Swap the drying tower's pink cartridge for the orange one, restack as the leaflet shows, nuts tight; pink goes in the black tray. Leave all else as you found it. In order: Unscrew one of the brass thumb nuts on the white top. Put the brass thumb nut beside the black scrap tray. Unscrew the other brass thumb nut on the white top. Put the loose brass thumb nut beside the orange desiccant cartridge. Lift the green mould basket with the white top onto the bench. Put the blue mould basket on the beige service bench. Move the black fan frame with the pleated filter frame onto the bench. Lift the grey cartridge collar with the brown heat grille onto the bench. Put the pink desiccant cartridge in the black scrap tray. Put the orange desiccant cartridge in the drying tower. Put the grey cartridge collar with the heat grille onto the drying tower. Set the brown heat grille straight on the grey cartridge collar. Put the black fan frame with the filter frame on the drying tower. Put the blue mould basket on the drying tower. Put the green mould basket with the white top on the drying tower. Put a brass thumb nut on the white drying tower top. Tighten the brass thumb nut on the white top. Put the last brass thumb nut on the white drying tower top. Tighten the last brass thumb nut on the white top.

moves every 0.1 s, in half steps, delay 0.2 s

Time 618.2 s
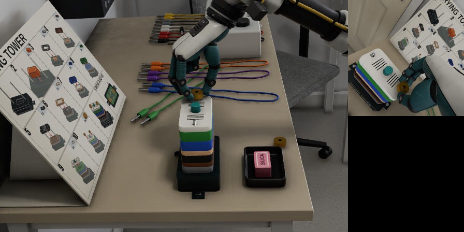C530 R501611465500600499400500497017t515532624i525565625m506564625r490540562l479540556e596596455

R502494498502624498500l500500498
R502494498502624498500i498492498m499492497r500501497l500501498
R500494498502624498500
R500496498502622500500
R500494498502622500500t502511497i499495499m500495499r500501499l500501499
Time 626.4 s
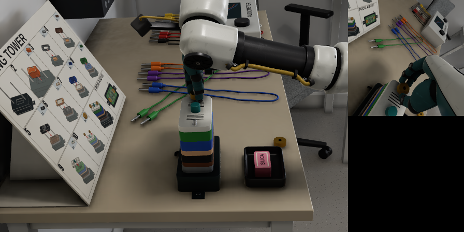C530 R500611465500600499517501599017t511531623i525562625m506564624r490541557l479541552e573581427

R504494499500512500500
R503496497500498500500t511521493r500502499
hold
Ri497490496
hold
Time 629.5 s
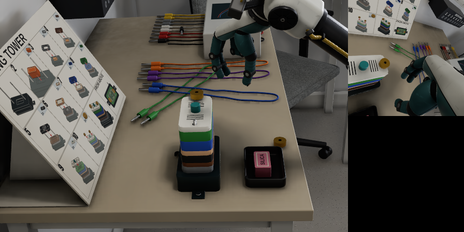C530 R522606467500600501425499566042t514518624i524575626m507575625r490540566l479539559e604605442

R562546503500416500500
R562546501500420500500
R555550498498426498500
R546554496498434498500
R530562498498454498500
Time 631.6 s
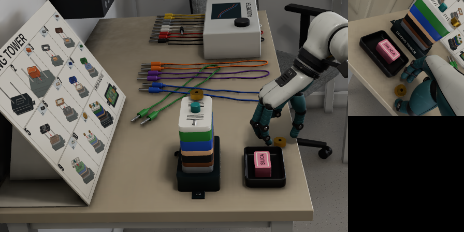C530 R542642468500600500402500481042t514518624i524575626m507575625r490540566l479539559e645598476

hold
R500498498t501501500i500498500m500499500
Rt501512500i500487500m500488500
hold
Rt500511500i500493500m500493500
Rt500503500i500497500m500496500
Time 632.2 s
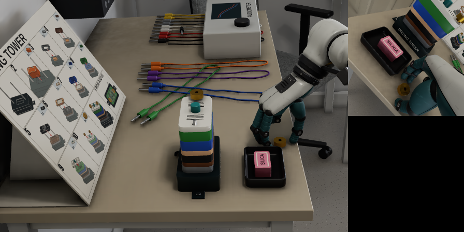C530 R542644468500600500402500481028t515524624i524568626m507568625r490540566l479539559e645599475

Rt500503499i499497499m500498499
Rt500508497i499494498m499494497r500500497l500501498
Rt501516495i499492497m499492496l501500497
Rr500500497l501500497
Rt501516495i499492498m500492497r500500497l501500498
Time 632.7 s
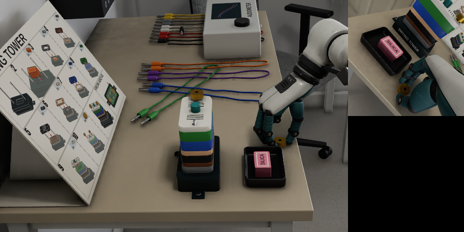C530 R542644468500600500402500481020t515528624i523562625m506564625r490540565l479539559e645599475

Rr500500497l500500498
Rr500500497l500500498
Rr500500497l500500498
hold
Rr500501498l500501498
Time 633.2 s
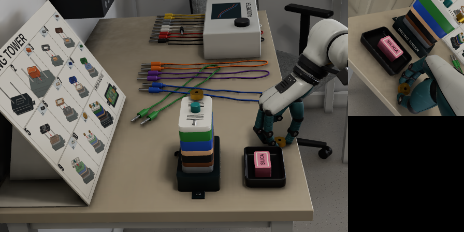C530 R542644468500600500402500481018t515530624i524561625m506564625r491540560l479539554e645599475

hold
R498498498
Rr499501499l500501499
R498498498
hold
Rr500501499l500501499
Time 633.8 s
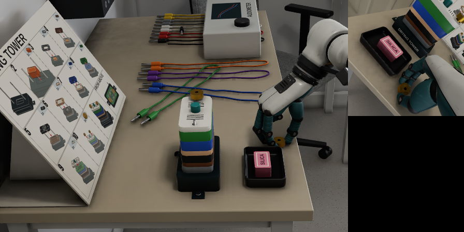C530 R541644468500600500402500481018t515530624i524561625m506564625r490542557l478541551e645599475

hold
R500492498
R500474498
R500448498
R500422498
R495404495
R485398487500492500500
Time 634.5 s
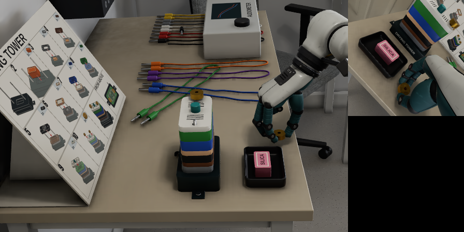C530 R541636468499600500402499481018t515530624i524561625m506564625r490542556l478542551e644595480

R469402478500480500500
R448416466500462500500
R429426456500448500500
R419434448500440500500
R415438445500438500500
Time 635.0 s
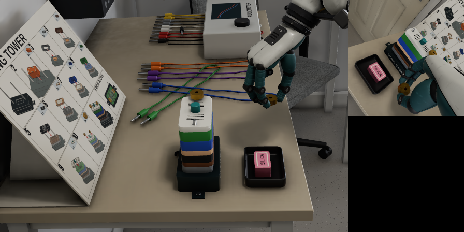C530 R532614463499600500409499460018t515530624i524561625m506564625r490542556l478542551e629591484

R412446443500434500500
R410458442500432500500
R410474442500432500500t502515495r500501499
R412486441500432502500
R428496450502440502500
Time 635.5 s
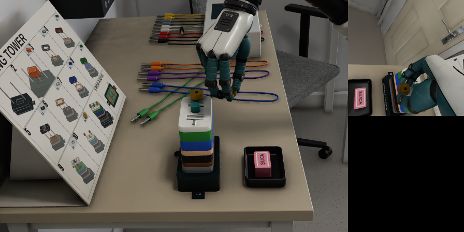C530 R511604449500600499444500417018t515530624i524561625m506564625r490542556l478542551e591591460

R447502462502452502500
R471512478500466502500
R490520490500474502500
R500516498
R502506498
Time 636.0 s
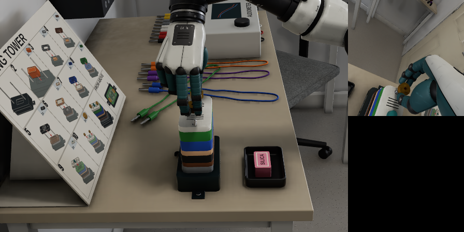C530 R498606441500600500479500402018t515530623i524561625m506564625r490543556l478542551e574578447

hold
R503496497500500500500
hold
R502496500
hold
hold
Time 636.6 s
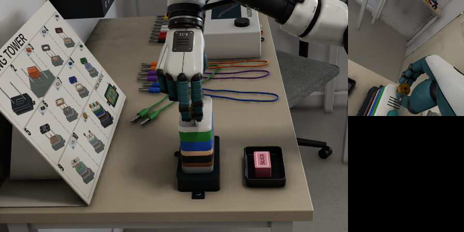C530 R498607441500600500482500402018t515530623i524561625m506564625r490543556l478542551e574578447

R504498499
R506502499
R506506499
R504508499
R502508498
R502506498
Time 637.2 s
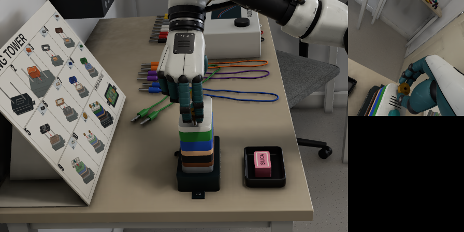C530 R499609441500600500482500402018t515530623i524561625m506564625r490543556l478542551e574578447

hold
R502500500
hold
Rt502515496i498491497
hold
R502496500502522500500
R502498502502562500500
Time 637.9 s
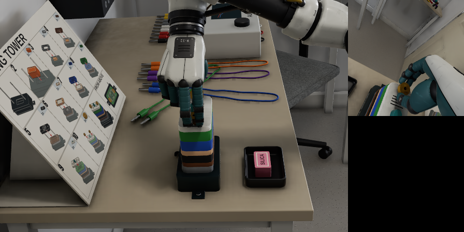C530 R499610441500600500482500402018t516530623i524562625m506564625r490543556l478542551e574579447

R503498503500598500500
R503498503500616500500
R502498502500624500500
R502498502502626502500t501513496i498489496m500491497
R502498502502624502500
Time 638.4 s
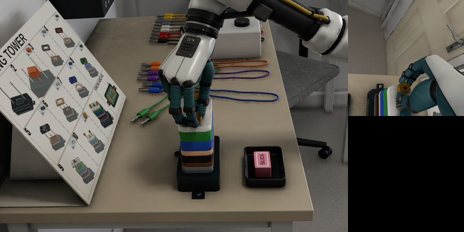C530 R498610441501600500426500432017t516531624i524563626m506564625r490543556l478542551e587593444

R504498501502622500500
R504498499502620500500
R504498499502620500500
R504498499502622500500
R504498499502622500500
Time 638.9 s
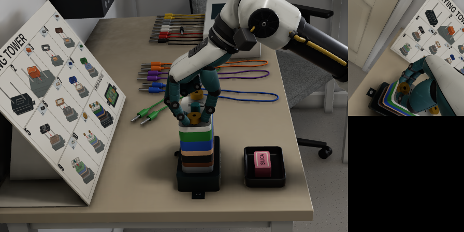C530 R498610441500600499402500519017t517530624i524562625m507563625r490543556l478542551e591599426

R502498500502622500500t499514496m499493498
R502496500502624498500
R504496499502612498500t499510497i498494498m500496498
R504496499502574500500t501502500i500499500m501499500
R504496499502522500500t501499500i500502500m501502500
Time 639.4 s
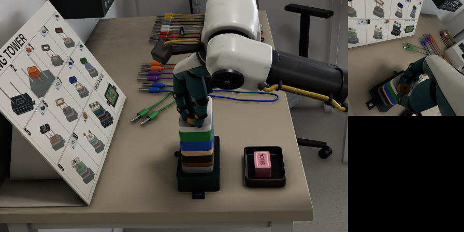C530 R498610441500600499467501594017t516530624i524561625m506563625r490543556l478542551e582589412

R506498499500460500500t501497500i500504500m500504500
R506498499498410500500t501495500i500508500m500506500r500500501l500500501
R506498499500384500500t499495500i500507500m500505500r500498504l500498504
R502494500500378500500t499497500r500497505l500499503
R502496500500378500500r500498506l500499504
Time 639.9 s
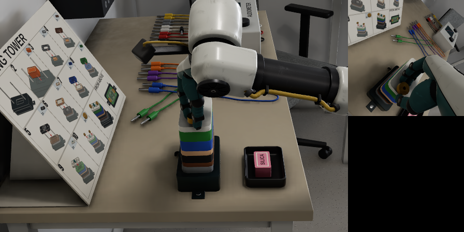C530 R499611441500600500471500596026t517525624i524566625m507567625r490543556l478542551e582589412

R500496500500378502500t499500500m499501500l500500503
R502496500500380502500l500500503
R502496500500380500500r500500502
R502496500500382500500r500500502
R502496500498380500500r500500503l501498502
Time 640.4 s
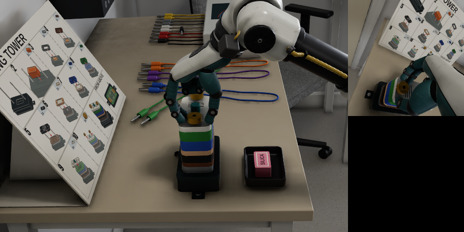C530 R499610442500600501401500515033t515523624i524571625m506571625r490540563l478541557e591599429

R502496498498380498500
R502494500498378498500t500505500i499496500m500496500l501499502
R500494498498380498500
R500494500498384500500i500496500m500495500
R502492498498414500500t500504500i500501500m500495500
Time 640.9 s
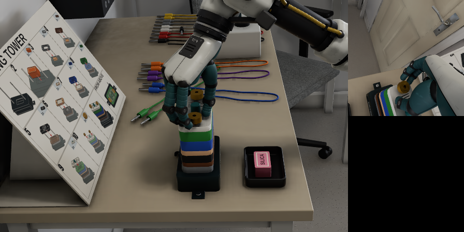C530 R499611442500600501428501430031t515524624i524570625m506570625r490540566l479539559e585592446

R504492499498454500500t500504500m500495500
R506494499500514500500t500504500m500501500
R506496499502566500500t500502499i500497500m500499499r500500499
R508498498500600500500t501508498i499494499m500495498r500500497l500500498
R505496497500616500500t501513495i499491498m500491496
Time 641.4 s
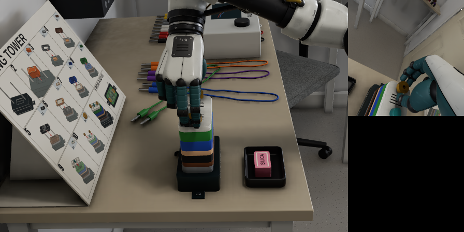C530 R498610442500600500469500405022t515530624i524569625m506566626r490540566l479539560e578584448

R503496497500622500500t501513496m500490496r500500497l501500497
R501496496500624500500t501512496i499491498m500489496r500500497
R501496496500624502500r500500497l501501497
R501496496502620502500t501513496m500491497r500500497
R502496498502620500500i499493498r500500497l500500498
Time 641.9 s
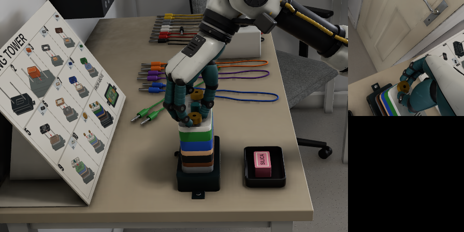C530 R499610442501600499404500473018t515532623i524566625m506565625r490540562l479539556e591598435

R500496498502620500500r500500497l500500498
R500496498502622500500
R500496498502622500500t501515495r499501498l500501498
R500496498502624500500
R500496500502622500500
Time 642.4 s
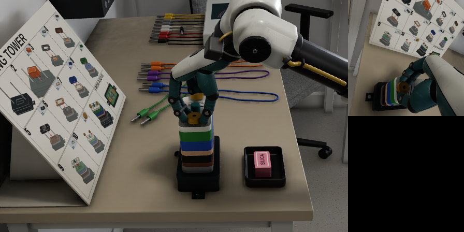C530 R499610441500600499427501569018t515531624i524565625m507564625r491540558l479540553e587594414

R500494500502604500500t501508498i499497500m500496499
R500494502502568500500t501501500i500501500m500499500
R502496502502510500500t501498500i500502500m500502500r501500501l500500501
R502496502500448498500t501497500i500505500m500504500
R504498499500402498500t502496500m500507500r500500502l500500502
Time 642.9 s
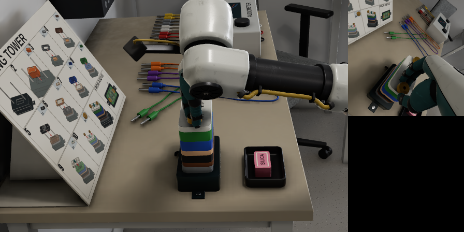C530 R498610441500600500499500600020t514529624i524565625m507564626r490541557l479541552e577583412

R506496499500382500500t501495500m500505500l501499504
R506498499500378500500t500496500i500502500r499501504l500499504
R504496501500376500500t500498500r500500504l500500503
R502496500500376500500r500500504l500500502
R500496500500378500500l500500502
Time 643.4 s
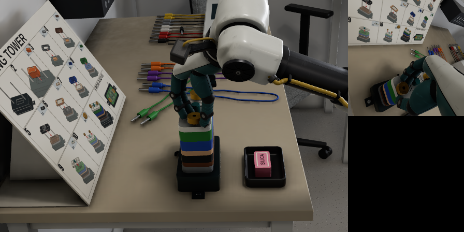C530 R499610441500600500425500566032t515523624i524570625m507571625r490541561l478540556e589597417

R502496500500382500500r500500502
R502498500500384500500r500500502
R504496499498382500500l501499501
R502496500498380498500
R502496500498378498500t500504500i500496500m500495500
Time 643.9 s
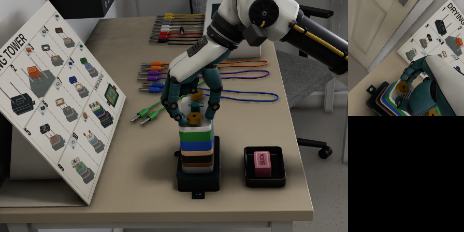C530 R498610442500600501404500471033t515523624i524571625m507571625r490540565l478540559e590597439

R500496500498378498500
R502496500498386498500t500504500i500496500m500495500
R502494498498420500500t500504500i500501500m500499500
Ri500501500
R506496499500526500500t500503500m500501500
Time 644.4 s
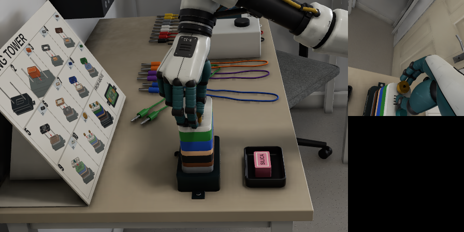C530 R498610442500600500472500404025t515527624i524568625m507566626r490540566l479539560e575580447

R506496499502576500500t500499500i500499500m500499499
R506498499500606500500t500504499i500496500m500496499r500500499l500500499
R503496497500618500500t501510497i499494498m499492497r500500497l500500497
R503496497500620500500t501516496i499492498m499490497l501500497
R501496496500624500500t501513496i499492498r500500497
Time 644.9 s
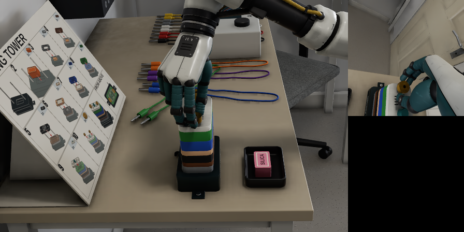C530 R499610442500600500434500425021t515531624i524567626m507567626r490540565l479539559e586592446

R501496496500622502500t501513496r500500497l501501498
R502496498502620500500t501514496m500492497l500500498
R502496498502620500500r500500497l500500498
R500496498502622500500l500500498
R500496498502622500500t501513496m500493498r500501497l500501498
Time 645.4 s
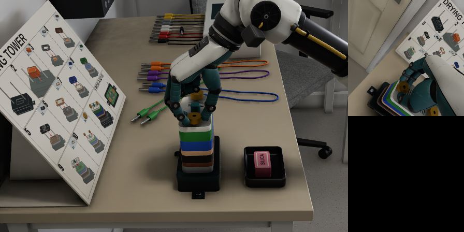C530 R499610441500600499402500518018t515532624i524566625m506564625r490540561l479539555e591599424

R500496498502622500500t502515495l500501498
R500496500502624500500
R498496500502624500500t502515495
R500496502502598498500t501507498i499497499m500497499
R500496502502558498500t501500500i500501500m500501500l500500501
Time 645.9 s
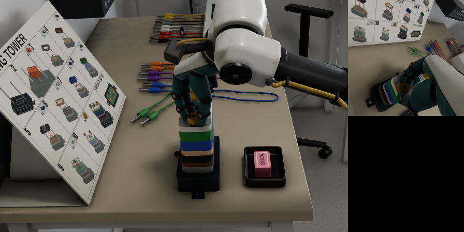C530 R498610441499600499465501594018t515531624i524565625m506564625r490541557l479540552e581588412

R502496502502526498500t501498500i500503500m500502500
Rt501497500i500505500m500505500
Rt501495500i500505500m500506500r500500502l500500502
Rt502495500r500500504l501499504
Rt501496500r500499503
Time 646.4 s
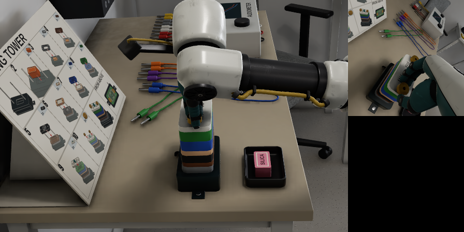C530 R498610441500600501502499600024t514527624i524567625m506566625r490541557l478540553e576582412

Rt500499500l500499504
Rr500500502l500499502
R503496497i500500501r500500502l500500502
hold
Rr499500502l500500501
R503496497
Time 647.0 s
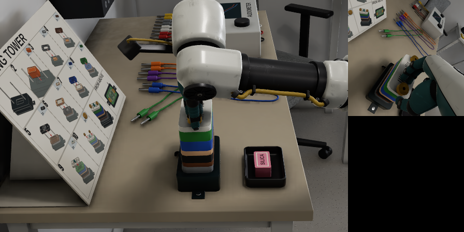C530 R498610441501600500502500600032t515523624i524570626m506571625r490540563l478539559e576582412

Rr500500502
Rr500500502
R502496498500490502500
R502498498498450502500
R504498499498410500500
R506498499500386500500
R506496501502380500500
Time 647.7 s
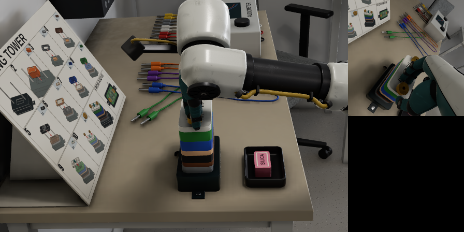C530 R498610441500600499482500598032t515523624i524570626m506571625r490540566l478539559e581588412

R504496501502378502500
R502496502500378500500
R502496500500380500500
R502496500500382500500
R502496500500382500500
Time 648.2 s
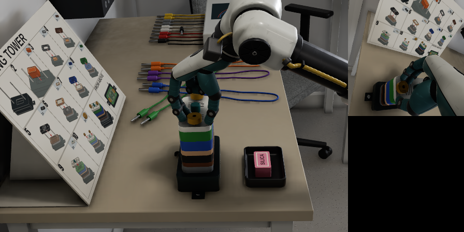C530 R499610442500600500411500545032t515523624i524570626m506571625r490540566l478539559e591598419

R502496500500380500500
R502496500498380500500
R502496500498380498500t500503500i500495500m500496500
R502496500498380498500t500504500i500493500m500495500
R500496498498384498500i500493500m500495500
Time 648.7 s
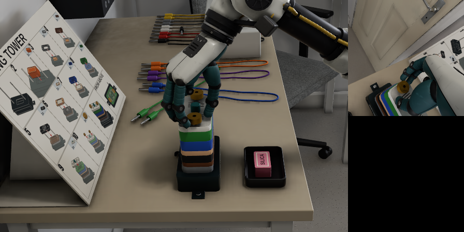C530 R499610442500600501420500440032t515523624i524570626m506571625r490540566l478539559e586592446

R502496500498410498500t500504500i499499499
R504494499500448500500m500501500
R506494499500508500500t500503500
R506494499502564500500t500499500i500498500m500498500
R506498499500604500500t501505498i500495499m500495498r500500499l501500499
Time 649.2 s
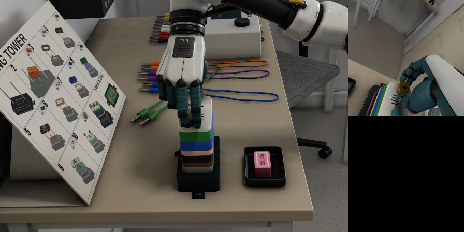C530 R498610442500600500479500402023t515529624i524567626m506566626r490540566l478539559e575579447

R504498499500618500500t501510497i499493498m500492497r500500497l501501497
R502498498500624500500t501512497i499492498m500491497
R502496498500626500500t501512497i499492498m500490497r500500497l501500497
R502496498502624502500r500500497l501500498
R502496500502620500500t501513496l500500498
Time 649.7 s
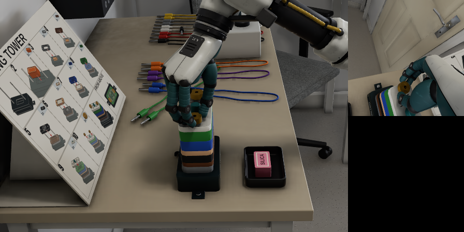C530 R499610441501600500417500444018t516532623i524565625m506566625r490540563l479540557e588594444

R502496500502618500500r500500497l500500498
R502496500502622500500l500500498
R502496500502624500500t500513496m499492497r500501497l500501498
R502496502502624500500
R502496502504624499500
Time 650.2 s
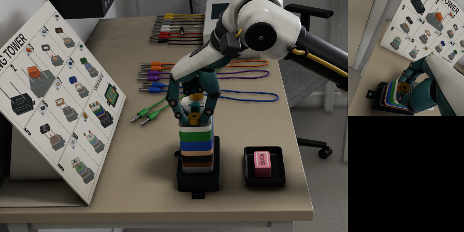C530 R499610441500600499409501542018t516532623i524564625m507565625r490540559l479540554e591598420

R502496502504624499500r500501499l500501499
R502496502502606500500t500507498i499496499m500496499
R504496501502568500500t500501500i500499500m500499500r500499500l500500501
R507496503500510500500t500498500i500502500m500502500r500499501l500499501
R506496501500448500500t500497500i500505500m500504500
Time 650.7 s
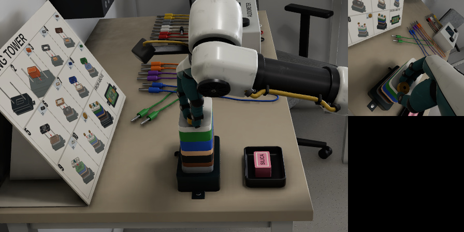C530 R498610441500600500488500599018t516531624i524564625m506565625r490541557l478541552e578585411

R506498501500404500500t500496500i500506500m500506500r500500502l500500501
R504496499500384500500t499495500r500499503l501499504
R504496499500378500500r500501504
R502496500500376500500i499501500r500500504l500500503
R502498500500376500500r500501503l500500503
